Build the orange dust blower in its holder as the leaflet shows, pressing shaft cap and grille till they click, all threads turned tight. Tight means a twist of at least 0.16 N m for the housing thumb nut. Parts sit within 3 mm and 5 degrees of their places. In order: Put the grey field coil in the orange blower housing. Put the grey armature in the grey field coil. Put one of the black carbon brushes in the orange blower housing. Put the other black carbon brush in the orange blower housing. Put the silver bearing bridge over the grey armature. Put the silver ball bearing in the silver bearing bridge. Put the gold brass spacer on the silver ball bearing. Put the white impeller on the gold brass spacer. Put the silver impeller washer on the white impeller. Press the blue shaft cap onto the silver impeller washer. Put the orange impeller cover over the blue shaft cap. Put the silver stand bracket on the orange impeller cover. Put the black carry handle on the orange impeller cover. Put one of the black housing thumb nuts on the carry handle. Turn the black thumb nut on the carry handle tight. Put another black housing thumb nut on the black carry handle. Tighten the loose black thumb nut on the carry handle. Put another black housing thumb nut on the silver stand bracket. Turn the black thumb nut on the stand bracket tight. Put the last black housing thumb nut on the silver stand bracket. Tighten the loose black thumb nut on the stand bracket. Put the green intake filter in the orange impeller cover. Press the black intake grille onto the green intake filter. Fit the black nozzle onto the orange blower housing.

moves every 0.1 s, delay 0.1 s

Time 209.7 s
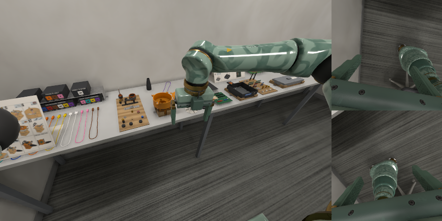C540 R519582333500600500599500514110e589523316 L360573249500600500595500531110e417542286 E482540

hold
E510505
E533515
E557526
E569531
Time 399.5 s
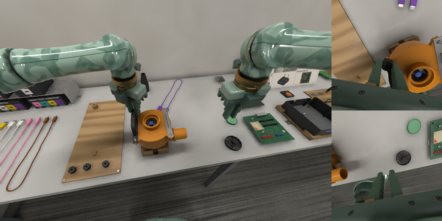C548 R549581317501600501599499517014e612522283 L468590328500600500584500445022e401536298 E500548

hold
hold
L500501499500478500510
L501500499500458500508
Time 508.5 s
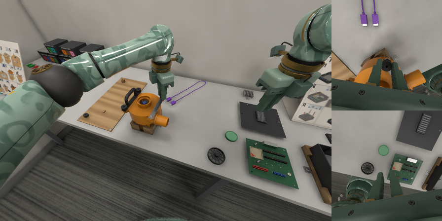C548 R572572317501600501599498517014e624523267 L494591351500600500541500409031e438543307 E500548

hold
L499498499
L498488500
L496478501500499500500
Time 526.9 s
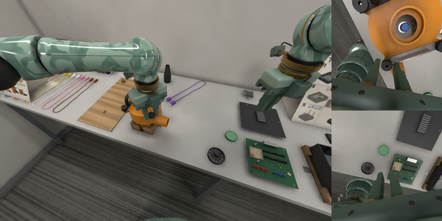C548 R572572317501600501599498517014e624523268 L484590324499600500579500561029e415528303 E500548

L499500499500543500500
L499500499500554500500
L499500499500556500500e497523501
L499500499500556500500
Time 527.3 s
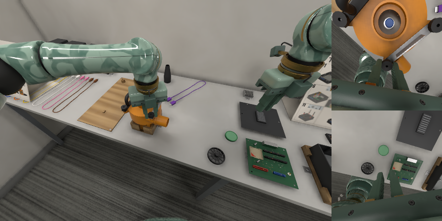C548 R572572317501600501599498517014e624523268 L484590324500600500600500503023e414535303 E500548

L500500499500555500500
L500500499500556500500
L500500499499556500500e502522500
L500500498499555500500
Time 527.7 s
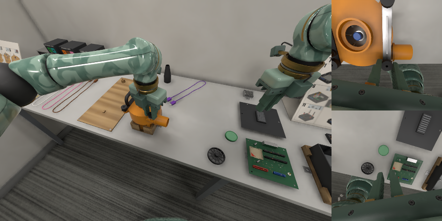C548 R572572317501600501599498517014e624523267 L484590324500600501570501428023e414544303 E500548

L500501498500551500500
L500501498500532499500
L500501498499512500500
hold
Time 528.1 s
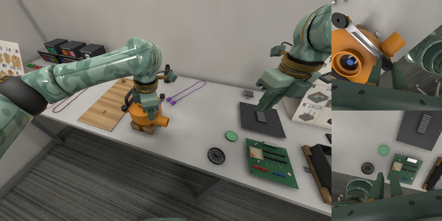C548 R572572317501600501599498517014e624523267 L484590324500600501518501402023e415548303 E500548

hold
L500499499500500500500
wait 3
L500500498499476500510
L500500498499454500506
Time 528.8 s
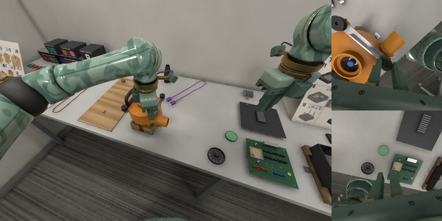C548 R572572317501600501599498517014e624523267 L484590324500600501521501402023e415547303 E500548

L500500498500446500500e497483500
L500499499500445500500
L500499499500445500500
L500499500500446500500
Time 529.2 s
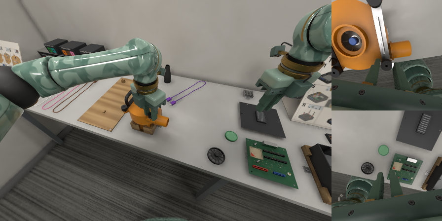C548 R572572317501600501599498517014e624523268 L484590324500600500585500448029e414538303 E500548

L501499500500446500500e499483499
L501499500500445500500
L501499499500446500500
L500499500500450499500
